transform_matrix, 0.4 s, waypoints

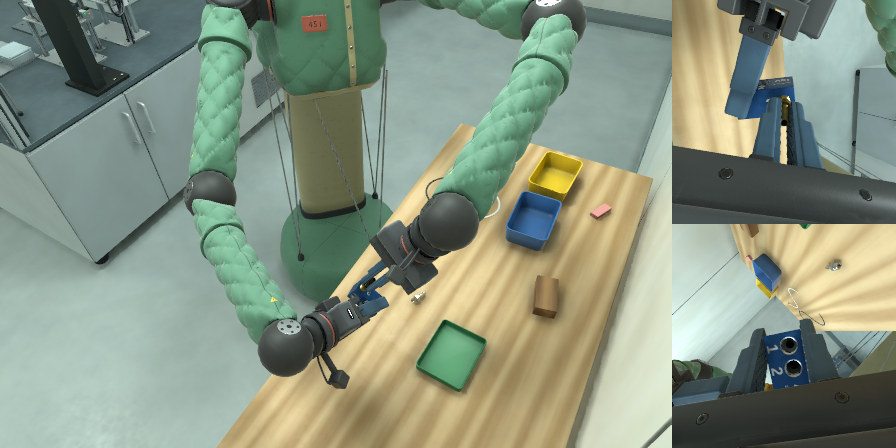R 941 -99 176, -43 81 -40, -23 -52 -82, 30. L 923 -101 232, -23 -53 -82, -80 -38 47, 7. Camera 1456 -234 967, -68 10 -73, 22 97 -7
right matrix: 0.875 -0.226 -0.428 0.941 0.261 -0.525 0.810 -0.099 -0.408 -0.821 -0.400 0.176; gripper: 0.030
left matrix: 0.559 -0.798 -0.225 0.923 -0.758 -0.381 -0.530 -0.101 0.337 0.467 -0.818 0.232; gripper: 0.007

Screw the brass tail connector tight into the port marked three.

right matrix: 0.875 -0.225 -0.429 0.942 0.262 -0.524 0.810 -0.099 -0.407 -0.821 -0.399 0.176; gripper: 0.001
left matrix: -0.100 -0.969 -0.227 0.924 -0.822 0.209 -0.529 -0.100 0.560 0.133 -0.818 0.232; gripper: 0.000
